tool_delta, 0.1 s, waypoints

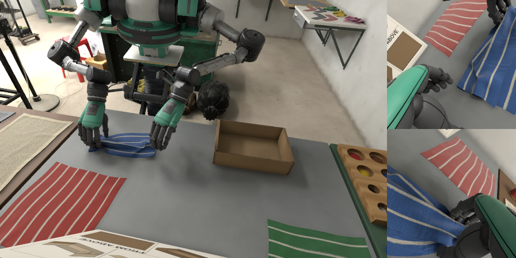R -302 541 562, -1 100 -1, -11 -1 -99, 45, tips 15 16 126, 21 75 127, 4 78 126, -13 73 124, -29 76 111. L -76 499 543, -1 100 -1, 57 1 82, 82, tips 15 2 124, 21 -96 126, 4 -95 125, -12 -95 122, -28 -97 106. Base. Camera 1357, 3 65 76, 100 -5 0

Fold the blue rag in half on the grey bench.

R499499503502500500541t500474498i500526498m500525500r500524499l500521495 L499499500500500500499t500499500i500500500m500501500r500501500l500500500 B500500500
